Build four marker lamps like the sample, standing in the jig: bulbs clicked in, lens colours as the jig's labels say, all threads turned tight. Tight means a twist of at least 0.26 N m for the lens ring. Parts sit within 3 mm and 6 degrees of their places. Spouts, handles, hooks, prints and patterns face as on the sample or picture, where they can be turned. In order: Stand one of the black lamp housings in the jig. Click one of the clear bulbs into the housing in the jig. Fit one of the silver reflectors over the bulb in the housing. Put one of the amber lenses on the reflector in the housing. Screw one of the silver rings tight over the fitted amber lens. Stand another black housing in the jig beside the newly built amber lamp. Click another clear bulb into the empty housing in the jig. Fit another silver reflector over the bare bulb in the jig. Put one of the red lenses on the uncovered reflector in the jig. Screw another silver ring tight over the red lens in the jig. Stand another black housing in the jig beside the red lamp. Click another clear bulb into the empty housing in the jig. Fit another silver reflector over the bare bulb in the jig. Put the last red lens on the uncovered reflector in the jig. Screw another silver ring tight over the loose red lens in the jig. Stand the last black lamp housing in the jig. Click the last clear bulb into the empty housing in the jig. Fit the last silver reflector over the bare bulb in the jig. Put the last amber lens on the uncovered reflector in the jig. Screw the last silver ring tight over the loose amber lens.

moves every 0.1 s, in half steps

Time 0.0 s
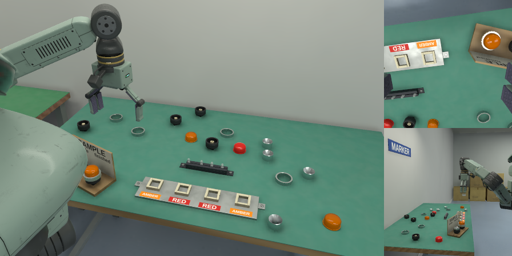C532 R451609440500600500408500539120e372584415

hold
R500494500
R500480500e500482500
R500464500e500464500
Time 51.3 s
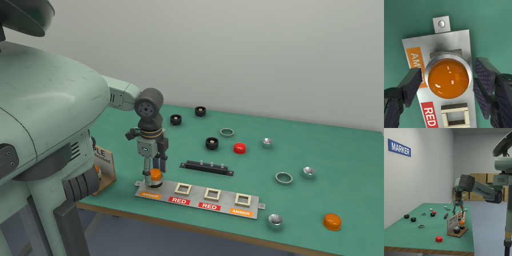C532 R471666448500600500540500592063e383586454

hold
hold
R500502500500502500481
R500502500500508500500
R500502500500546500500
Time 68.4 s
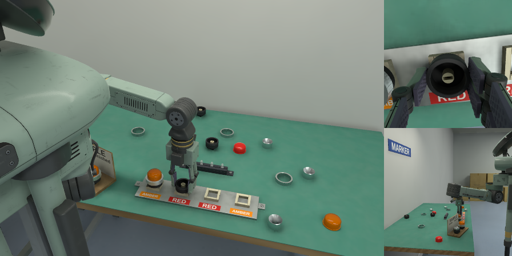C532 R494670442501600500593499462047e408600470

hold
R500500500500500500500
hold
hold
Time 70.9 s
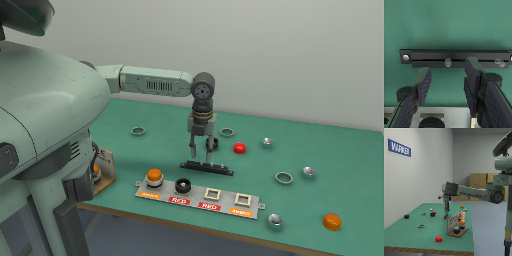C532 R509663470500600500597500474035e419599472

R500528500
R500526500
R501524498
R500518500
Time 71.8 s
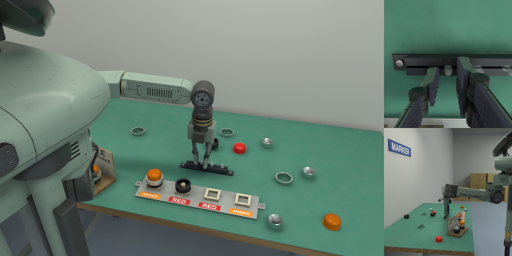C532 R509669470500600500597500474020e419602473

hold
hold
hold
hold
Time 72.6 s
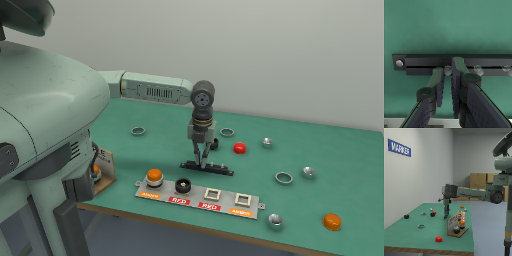C532 R509669470500600500597500474008e419602473

R498446495
R486444472
R472458443
R458478419
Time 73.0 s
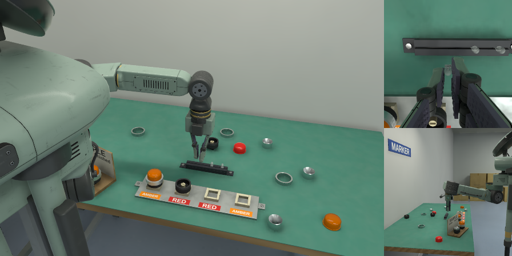C532 R507659464500600501597500474008e416596471

R453488411
R451498406
R454504413
R465514433e482504497
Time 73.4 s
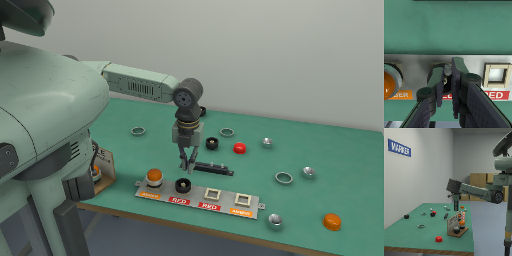C532 R497658446500600501597500474008e410593469

R477520456e491512501
R490518478
R497508492
hold
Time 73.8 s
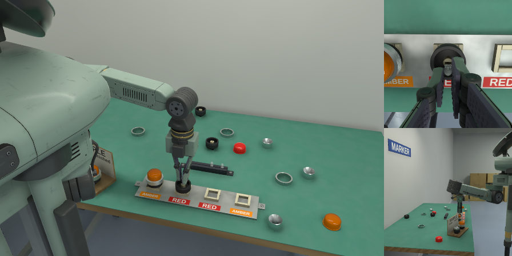C532 R494661440500600500597500474008e408595469

hold
R500508500
R500518500
R500520500
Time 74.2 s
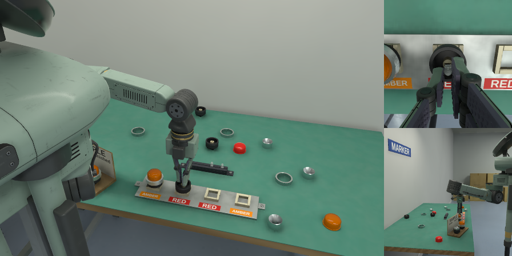C532 R494663440500600500597500474008e409595469

R500518500
R500518500
R500522500
R500526500
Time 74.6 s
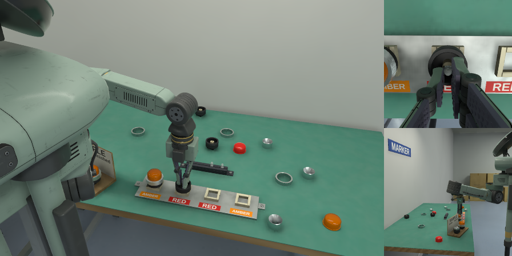C532 R494665440500600501597500474008e409596470

R500532500
R500534500
hold
R498514499
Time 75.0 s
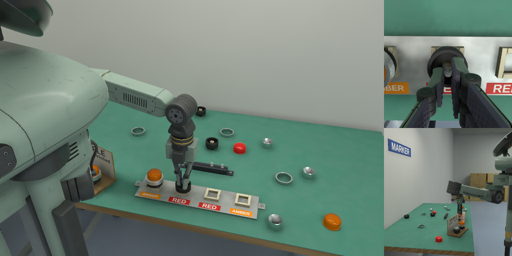C532 R494666440501600501597500474008e409597470

R498502499
R498498499
hold
hold
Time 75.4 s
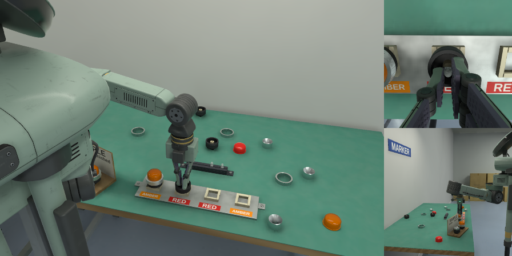C532 R494666440500600500597500474008e409596470

hold
hold
R500500500500500500510
R500500500500500500508
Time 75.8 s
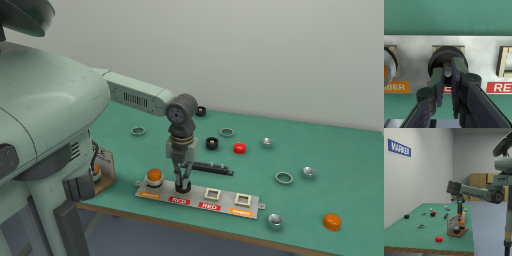C532 R494666440500600500597500474010e409596470

hold
hold
R502490501
R502470501
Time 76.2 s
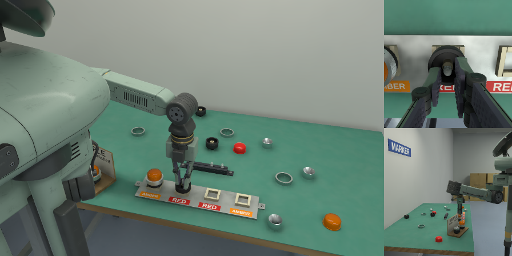C532 R494664440500600500597500474016e409596470

R500466500
R498480499
R500496500
hold
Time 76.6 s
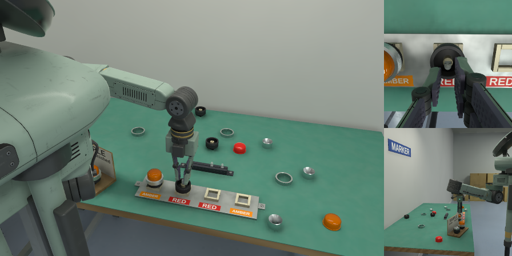C532 R494661440500600500597500474016e408594469

hold
R500500500500500500484
hold
hold
hold
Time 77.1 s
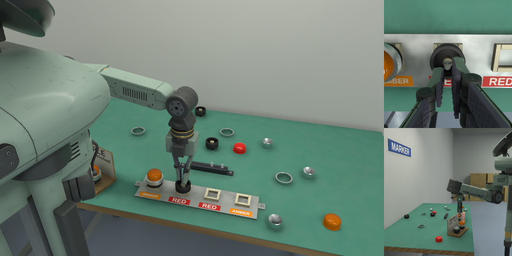C532 R494661440500600500597500474005e409594469

hold
hold
R500504500
R500510500
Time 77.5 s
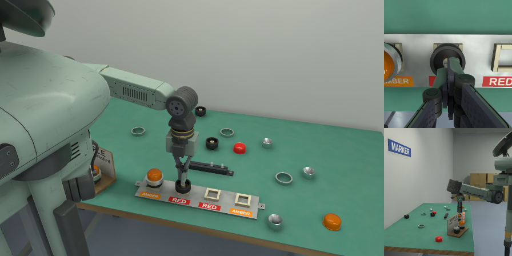C532 R494661440500600500597500474000e409594469

R500516500
R500520500
R500522500
R498528499
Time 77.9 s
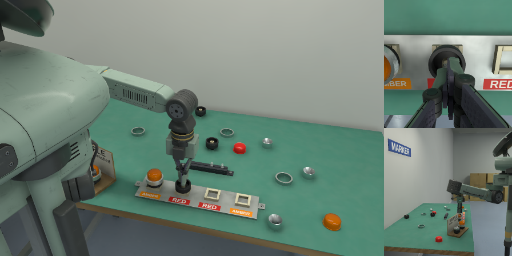C532 R494663440500600501597500474000e409595469

R497532501
R497534501
R498522499
R498502499
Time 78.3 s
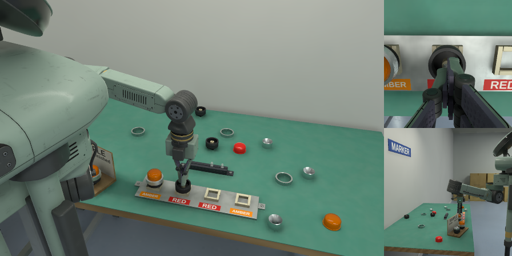C532 R494663440501600501597500474000e409595469

R499494502
R500492500
hold
hold
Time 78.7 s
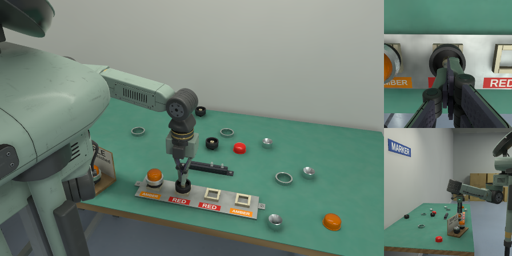C532 R494662440500600500597500474000e409594469

hold
R499498502500500500540
R499498502500500500540
R500496500500500500540
